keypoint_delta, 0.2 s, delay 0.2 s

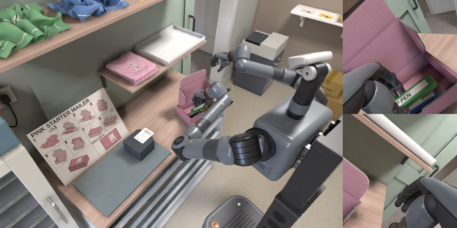R 271 837 1234, -15 97 19, -56 -24 79, 31, tips 17 23 124, 26 70 125, 6 70 125, -15 70 121. L 180 970 1044, -2 100 -1, 57 0 -82, 20, tips 17 -28 123, 25 -64 124, 6 -65 124, -14 -64 121. Base. Camera 1933, 0 71 71, 100 0 0

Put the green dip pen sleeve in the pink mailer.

R499500500500500500500500499t500500500i500500501m500500500r500500500 L486552534492500515510500490t501490498i499507498m500503499r500501500 B500500500
